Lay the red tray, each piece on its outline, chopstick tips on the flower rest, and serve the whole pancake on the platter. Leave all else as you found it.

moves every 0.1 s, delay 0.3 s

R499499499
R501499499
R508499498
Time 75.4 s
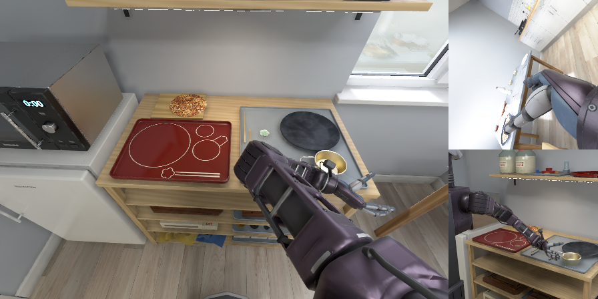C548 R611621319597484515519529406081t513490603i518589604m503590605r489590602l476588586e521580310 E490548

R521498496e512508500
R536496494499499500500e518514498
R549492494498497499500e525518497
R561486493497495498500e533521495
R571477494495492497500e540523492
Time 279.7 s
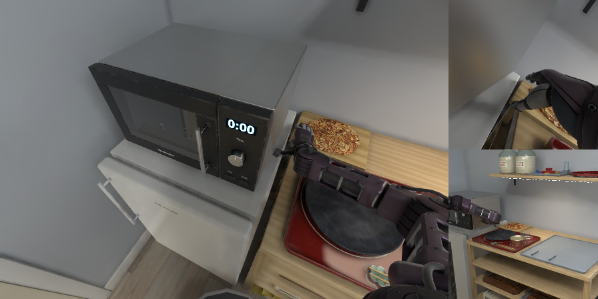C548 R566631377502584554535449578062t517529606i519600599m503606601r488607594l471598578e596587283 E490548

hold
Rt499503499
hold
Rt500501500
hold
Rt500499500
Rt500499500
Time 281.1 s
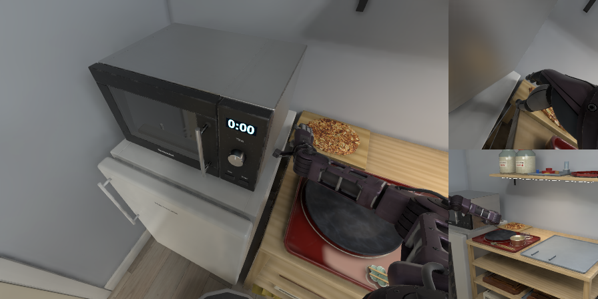C548 R566634377502584554535449578056t513535603i519600599m503606601r488607594l471599577e595589283 E490548

R501512503
R502508506
R503505507
R503501508
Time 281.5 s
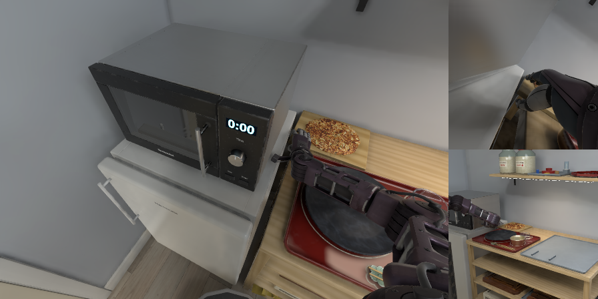C548 R566639378502584554535449578056t513535604i519600599m503606601r488607594l471599577e593591283 E490548

R503500509
R503499509
R503499508
R502499505
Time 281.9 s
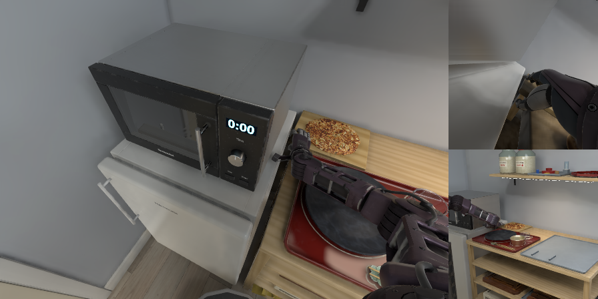C548 R568641381502584554535449578056t513535604i519600599m503606601r488607594l471600577e591593284 E490548

hold
Rt500496500
Rt499492500
Rt498490500
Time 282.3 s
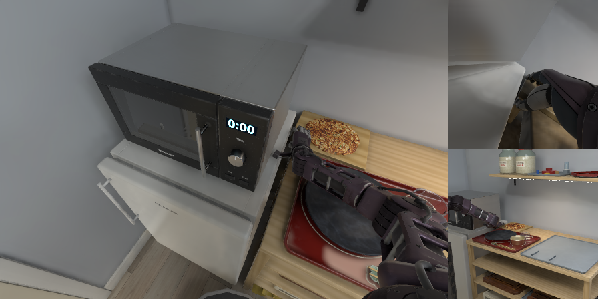C548 R569641384502584554535449578057t513534604i519600599m503606601r488607594l471600577e590593286 E490548

Rt500500499m500487505r501489506
Rt501508499r501488506
Rm500487504r500488506
Rm499487503r500488504
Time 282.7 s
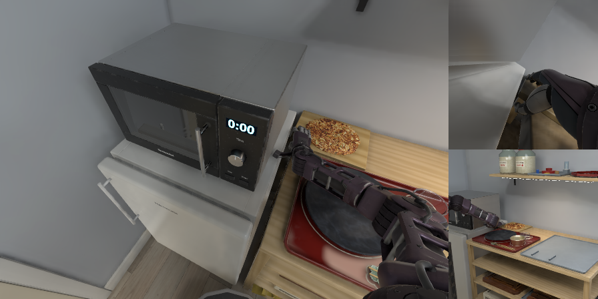C548 R569641384502584554535449578064t512526604i519600599m503604602r488606595l471600577e589593286 E490548

Rt501505499m499487503r499487504
Rt502507498m499487503r499487504
Rm499487503r498487503
Rm499487502r498487503
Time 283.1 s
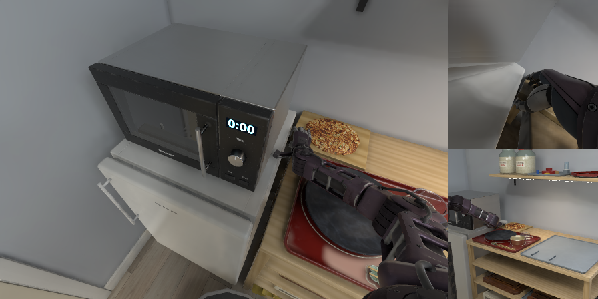C548 R569641385502584555535448578053t513533604i519600599m503596605r488595601l471600577e590593286 E490548

Rt501509497
Rt502512496
hold
hold
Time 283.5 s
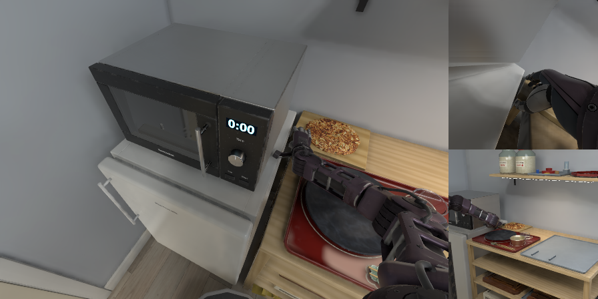C548 R569641385503583556534447577053t513531604i519600599m502594605r487592602l471600577e590593286 E490548

hold
R499498500
R499495500499500501500
R500492499
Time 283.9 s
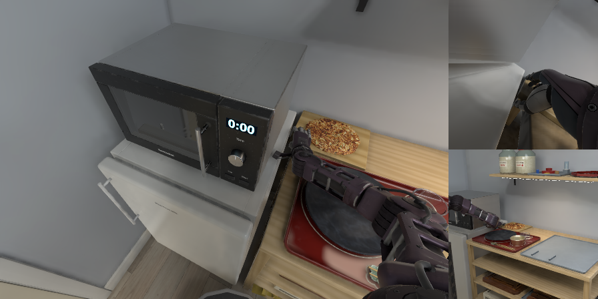C548 R569641385503583556534446577053t513531604i519600599m502594605r487592601l471600577e590593286 E490548

R500491499500501501500
R499489500500501501500
R499487499501500500500e506492501
R500486499502500500500t499500501m500492501r500491502
